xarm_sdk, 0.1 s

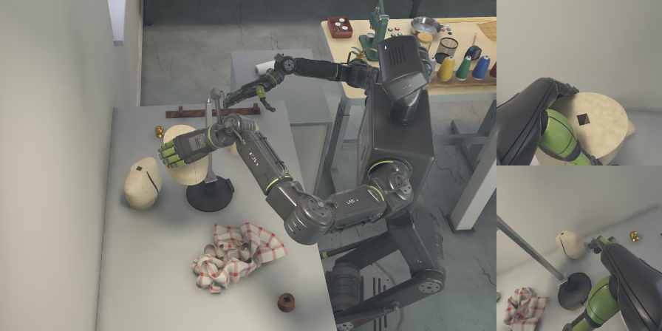R 468 -221 234, -1 92 -40, 100 -1 -5, 96, tips 15 -36 106, 21 130 107, 3 130 108, -13 130 105, -31 125 84. L 604 158 424, 33 -51 -80, -83 -55 0, 96, tips 15 19 120, 21 -105 124, 4 -104 126, -13 -104 122, -28 -100 104. Base. Camera 328 1161 1509, 6 -66 -75, -99 -14 4
right.set_servo_cartesian([468.4, -220.6, 233.7, -173.2, -66.1, 83.3])
right.set_gripper_position(850)
right.move_thumb(15.4, -36.4, 105.7)
right.move_index(20.9, 129.6, 106.8)
right.move_middle(3.5, 130.0, 108.0)
right.move_ring(-12.5, 130.4, 104.5)
right.move_little(-30.7, 124.8, 83.6)
left.set_servo_cartesian([604.5, 158.2, 424.4, 179.7, -37.2, -56.2])
left.set_gripper_position(850)
left.move_thumb(15.0, 19.1, 119.6)
left.move_index(21.3, -105.4, 124.3)
left.move_middle(3.8, -104.0, 126.0)
left.move_ring(-12.5, -104.1, 122.3)
left.move_little(-27.8, -100.1, 104.4)
base.move(0.0, 0.0, 0.0)

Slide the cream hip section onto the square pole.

right.set_servo_cartesian([468.2, -220.6, 234.2, -173.4, -66.1, 83.5])
right.move_index(20.6, 129.3, 107.6)
right.move_middle(3.6, 130.1, 107.9)
right.move_ring(-12.7, 130.6, 103.9)
left.set_servo_cartesian([593.2, 133.5, 472.3, 179.7, -37.1, -57.2])
left.set_gripper_position(833)
left.move_thumb(16.0, 2.1, 123.6)
left.move_index(19.4, -88.4, 128.3)
left.move_middle(4.7, -97.6, 126.8)
left.move_ring(-11.6, -100.2, 123.1)
left.move_little(-27.8, -100.0, 104.4)
base.move(-0.1, -0.1, 0.0)
